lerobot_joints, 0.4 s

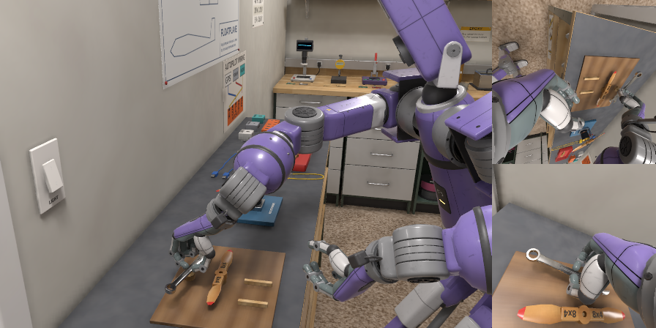R joints 112 -13 -100 46 55 -79 103, 640 104 46, 6 8 -99, 82 -57 0, 2, tips 17 34 107, 18 56 108, 7 45 63, -10 43 56. L joints 84 98 -73 122 -45 40 -69, 420 243 151, 43 -90 0, -1 0 100, 30, tips 15 -24 125, 24 -69 126, 6 -69 125, -10 -40 66. Torso joints 418. Base. Camera 623 916 583, -11 -93 -35, -99 12 1
{"right_j1.pos": 111.8, "right_j2.pos": -13.2, "right_j3.pos": -100.5, "right_j4.pos": 45.8, "right_j5.pos": 54.5, "right_j6.pos": -79.4, "right_j7.pos": 102.8, "right_grip.pos": 2, "right_thumb_x.pos": 16.6, "right_thumb_y.pos": 33.7, "right_thumb_z.pos": 106.9, "right_index_x.pos": 18.5, "right_index_y.pos": 55.9, "right_index_z.pos": 108.4, "right_middle_x.pos": 6.8, "right_middle_y.pos": 45.0, "right_middle_z.pos": 63.5, "right_ring_x.pos": -9.8, "right_ring_y.pos": 43.0, "right_ring_z.pos": 55.9, "left_j1.pos": 84.3, "left_j2.pos": 98.0, "left_j3.pos": -73.4, "left_j4.pos": 122.3, "left_j5.pos": -44.6, "left_j6.pos": 39.9, "left_j7.pos": -68.7, "left_grip.pos": 32, "left_thumb_x.pos": 15.1, "left_thumb_y.pos": -24.1, "left_thumb_z.pos": 124.6, "left_index_x.pos": 23.5, "left_index_y.pos": -69.5, "left_index_z.pos": 125.6, "left_middle_x.pos": 6.0, "left_middle_y.pos": -69.5, "left_middle_z.pos": 125.4, "left_ring_x.pos": -9.9, "left_ring_y.pos": -39.8, "left_ring_z.pos": 65.9, "t1.pos": 418.2, "forward.pos": 0.0, "left.pos": 0.0, "turn_left.pos": 0.0}

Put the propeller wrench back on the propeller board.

{"right_j1.pos": 108.2, "right_j2.pos": -13.7, "right_j3.pos": -97.9, "right_j4.pos": 43.7, "right_j5.pos": 49.8, "right_j6.pos": -78.7, "right_j7.pos": 102.1, "right_grip.pos": 0, "right_thumb_x.pos": 17.4, "right_thumb_y.pos": 39.1, "right_thumb_z.pos": 103.7, "right_index_x.pos": 18.9, "right_index_y.pos": 51.4, "right_index_z.pos": 106.4, "right_middle_x.pos": 6.8, "right_middle_y.pos": 45.0, "right_middle_z.pos": 62.9, "right_ring_x.pos": -9.8, "right_ring_y.pos": 43.0, "right_ring_z.pos": 55.8, "left_j1.pos": 91.9, "left_j2.pos": 97.6, "left_j3.pos": -80.6, "left_j4.pos": 122.2, "left_j5.pos": -46.1, "left_j6.pos": 40.5, "left_j7.pos": -67.7, "left_grip.pos": 32, "left_thumb_x.pos": 15.2, "left_thumb_y.pos": -24.1, "left_thumb_z.pos": 124.6, "left_index_x.pos": 23.5, "left_index_y.pos": -69.5, "left_index_z.pos": 125.6, "left_middle_x.pos": 5.9, "left_middle_y.pos": -69.5, "left_middle_z.pos": 125.4, "left_ring_x.pos": -9.9, "left_ring_y.pos": -39.6, "left_ring_z.pos": 65.4, "t1.pos": 419.5, "forward.pos": 0.0, "left.pos": 0.0, "turn_left.pos": 0.0}
